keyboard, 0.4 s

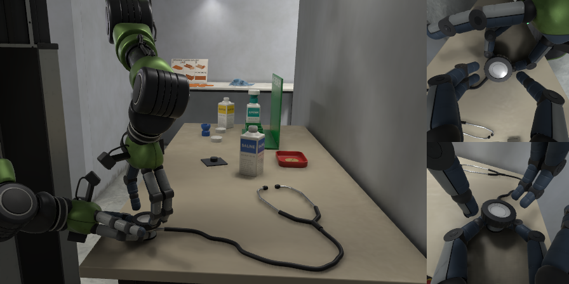R -126 324 598, 96 25 13, 20 -28 -94, 61, tips 0 -20 145, 12 104 128, -12 12 142. L -123 289 600, 3 100 -2, -65 3 76, 64, tips 0 42 146, 12 -39 146, -12 -40 146. Base. Camera 344, 0 25 97, 100 -1 0

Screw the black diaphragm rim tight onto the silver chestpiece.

R> x15 L> q50
